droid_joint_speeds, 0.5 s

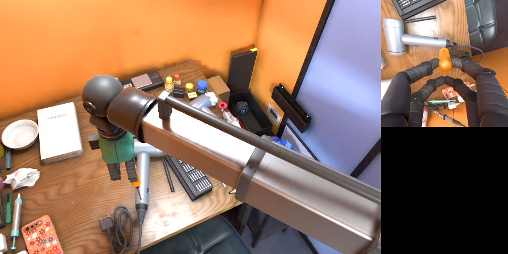R joints -34 155 155 1 -91 -132, 700 441 563, -2 1 -100, -97 25 2, 15, tips 18 -14 145, 18 17 146, -18 5 145, -18 -5 145. Torso joints 878. Camera 294 474 1236, 54 -27 -80, -43 -90 1

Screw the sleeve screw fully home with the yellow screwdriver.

[0.04, -0.004, -0.004, 0.01, 0.04, 1.61, 1.00, 0.000, 0.000, 0.000, 0.000, 0.000, 0.000, 0.000, 0.000, 0.000, 0.000, 0.000, 0.000, 0.000]
